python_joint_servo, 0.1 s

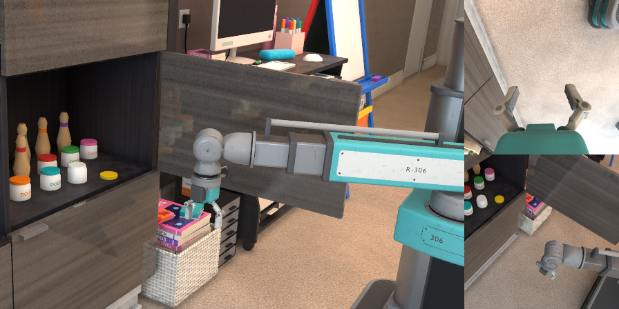R joints 62 60 60 0 -90 -62, 330 -531 580, 0 0 -100, 1 100 0, 70. Torso joints 275. Camera 1506 138 1207, -84 -44 -31, -48 87 8
arm.servo_j([1.087, 0.060, 0.060, 0.005, -1.572, -1.076])
arm.gripper.move(0.070)
torso.move(0.275)

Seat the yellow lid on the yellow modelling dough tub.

arm.servo_j([1.115, 0.067, 0.067, 0.024, -1.568, -1.008])
